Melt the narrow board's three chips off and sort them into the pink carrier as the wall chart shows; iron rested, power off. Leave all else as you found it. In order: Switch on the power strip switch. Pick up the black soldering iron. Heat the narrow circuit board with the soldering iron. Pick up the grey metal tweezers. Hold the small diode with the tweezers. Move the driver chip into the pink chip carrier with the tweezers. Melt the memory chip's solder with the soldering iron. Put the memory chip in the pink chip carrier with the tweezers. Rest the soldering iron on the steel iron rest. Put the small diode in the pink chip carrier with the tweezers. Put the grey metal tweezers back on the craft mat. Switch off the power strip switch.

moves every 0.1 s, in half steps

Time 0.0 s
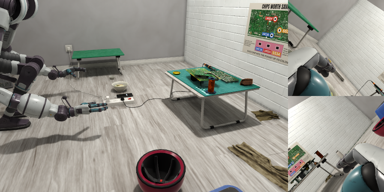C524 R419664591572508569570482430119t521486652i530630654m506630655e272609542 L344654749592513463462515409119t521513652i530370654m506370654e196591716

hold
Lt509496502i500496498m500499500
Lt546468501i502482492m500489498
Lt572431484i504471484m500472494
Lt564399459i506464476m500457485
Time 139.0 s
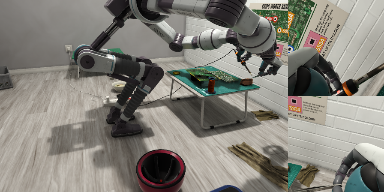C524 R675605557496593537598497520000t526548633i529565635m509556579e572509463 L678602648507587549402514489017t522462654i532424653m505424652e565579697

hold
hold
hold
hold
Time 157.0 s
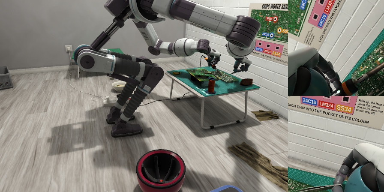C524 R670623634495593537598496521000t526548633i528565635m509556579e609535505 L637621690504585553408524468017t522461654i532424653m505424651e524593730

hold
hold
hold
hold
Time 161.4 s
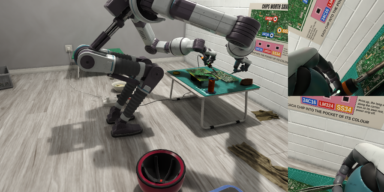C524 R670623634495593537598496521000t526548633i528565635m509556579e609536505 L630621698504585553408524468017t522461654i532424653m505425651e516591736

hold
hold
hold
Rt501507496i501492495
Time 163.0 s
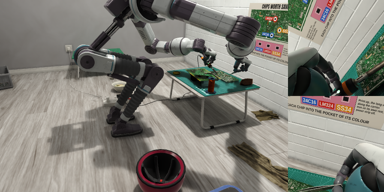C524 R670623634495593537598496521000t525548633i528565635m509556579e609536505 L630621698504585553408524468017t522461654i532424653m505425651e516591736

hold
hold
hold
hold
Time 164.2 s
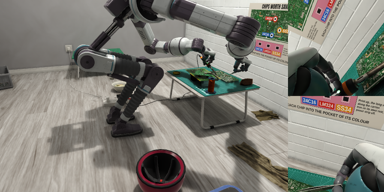C524 R670623634495593537598496521000t525548633i528565635m509556579e609536505 L628620697504585553408524468017t522461654i532424653m505424651e515592736

L504502501
L504500501
L504500501
L504500501
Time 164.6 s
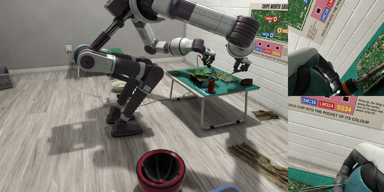C524 R670623634495593537598496521000t525548633i528565635m509556579e609536505 L629621697504585553408524468017t522461654i532424653m505424651e515592736

L504498501
hold
hold
hold
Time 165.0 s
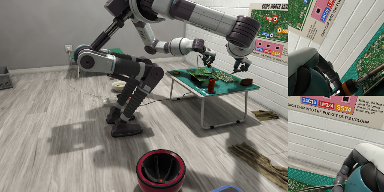C524 R670623634495593537598496521000t525548633i528565635m509556579e609536505 L629621697504585553408524468017t522461654i532424653m505424651e515592736

hold
hold
hold
hold
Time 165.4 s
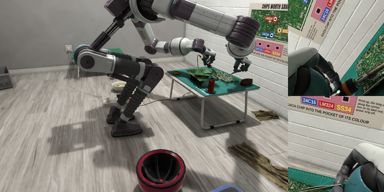C524 R670623634495593537598496521000t525548633i528565635m509556579e609536505 L629621697504585553408524468017t522461654i532424653m505424651e515592736

hold
L502500501
L504500501
hold
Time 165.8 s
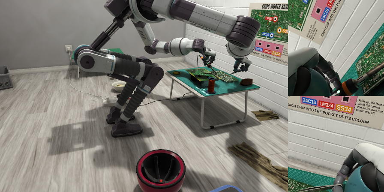C524 R670623634495593537598496521000t525548633i528565635m509556579e609536505 L629621697504585553408524468017t522461654i532424653m505424651e516592736

L504498499e505494504
L504498499
L504498501
L502500501
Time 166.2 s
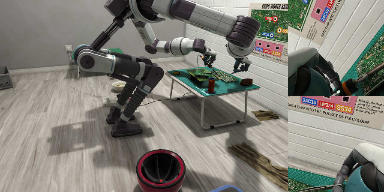C524 R670623634495593537598496521000t525548633i528565635m509556579e609535505 L630621697504585553408524468017t522461654i532424653m505424651e517591736

L502500501
Rt500507497
hold
L498498499
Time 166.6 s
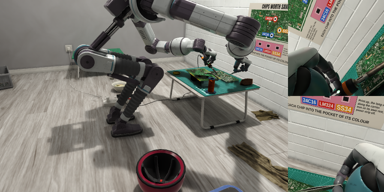C524 R670623634495593537598496521000t525548633i528565635m509556579e609536505 L631621698504585553408524468017t522461654i532424653m505424651e517591736

L496494499
L496490499
L499488497
L501490498
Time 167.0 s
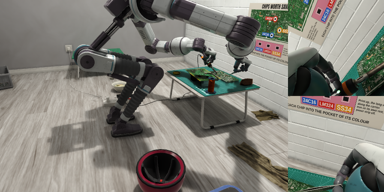C524 R670623634495593537598496521000t524548633i528565635m509556579e609536505 L630619697504585553408524468017t522461654i532424653m505424651e517591736

hold
hold
hold
L508498502
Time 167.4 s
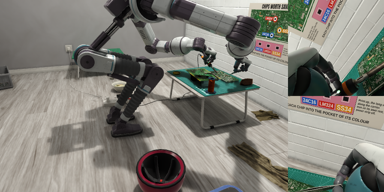C524 R670623634495593537598496521000t524548633i528565635m509556579e609536505 L630619697504585553408524468017t522461654i532424653m505424651e517591736

L520498504
L535498509
L545500510e529492494
L551498512e533490494
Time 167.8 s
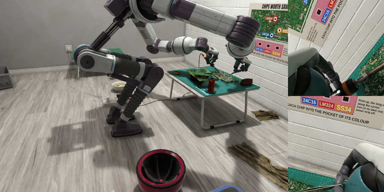C524 R670623634495593537598496521000t524548633i528565635m509556579e609536505 L636619699503585553408524468017t522461654i532424653m505424651e521590735

L551498512e532490491
L543502511e524494491
L535504509e519496493
L520510504e508500496
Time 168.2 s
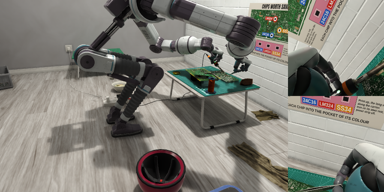C524 R670623634495593537598496521000t524548633i528565635m509556579e609536505 L646619701503585553408524468017t522461654i532424653m505424651e527589733

L506510502
L500506500
L500502500
hold
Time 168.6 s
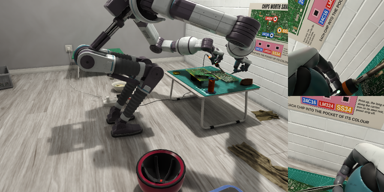C524 R670623634495593537598496521000t524548633i528565635m509556579e609536505 L647621701504585553408524468017t522461654i532424653m505424651e527589733

hold
hold
L496500499
hold
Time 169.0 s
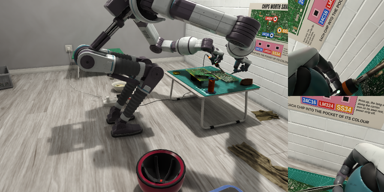C524 R670623634495593537598496521000t524548633i528565635m509556579e609536505 L646621701504585553408524468017t522461654i532424653m505424651e527589733

L494498498
L496498499
hold
hold
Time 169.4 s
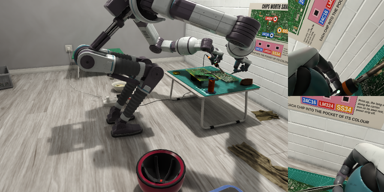C524 R670623634495593537598496521000t524548633i528565635m509556579e609536505 L646621701504585553408524468017t522461654i532424653m505424651e526589733

hold
hold
hold
hold
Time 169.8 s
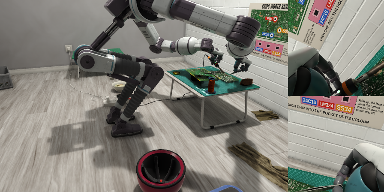C524 R670623634495593537598496521000t524548633i528565635m509556579e609536505 L646621701504585553408524468017t522461654i532424653m505424651e526589733

hold
hold
hold
hold
